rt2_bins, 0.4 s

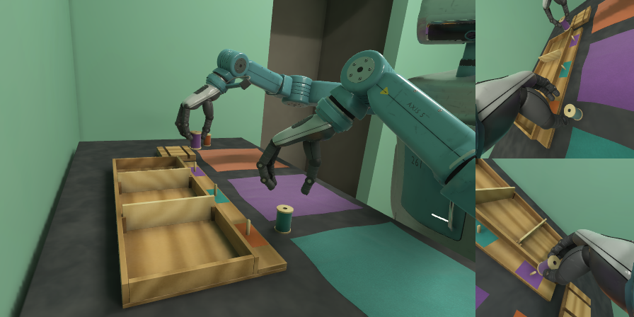R 728 -199 919, 0 0 -100, 96 30 0, 23, tips 15 27 124, 24 65 126, 6 66 125. L 558 103 896, 0 0 -100, -89 45 0, 46, tips 15 -16 125, 24 -78 125, 7 -77 125. Base. Camera 735 597 1087, -15 -95 -28, -99 14 7

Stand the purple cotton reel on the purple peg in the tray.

0 127 128 103 128 128 128 233 128 128 128 128 128 128 128 128 128 128 128 100 128 128 128 131 128 128 128 128 128 128 128 128 128 128 128 128
